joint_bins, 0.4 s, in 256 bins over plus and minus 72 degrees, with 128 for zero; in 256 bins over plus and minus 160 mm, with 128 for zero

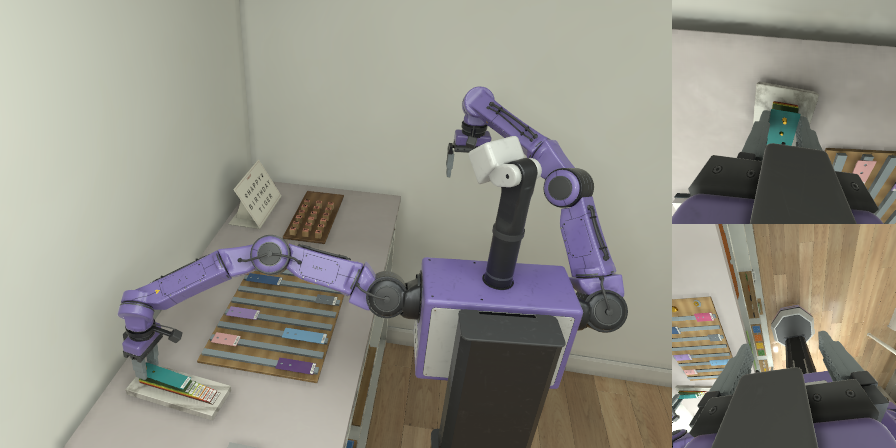R joints 146 -11 47 44 30 -132 89, 489 29 1268, 0 0 -100, 0 -100 0, 94. L joints 153 69 -104 51 68 -79 -16, -10 845 916, 2 7 -100, 97 -23 0, 39. Torso joints 729. Base. Camera -972 280 1998, 84 7 -54, 9 -100 1

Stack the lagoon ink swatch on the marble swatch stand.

128 128 128 128 128 128 128 255 129 134 127 117 128 119 137 90 128 128 128 128
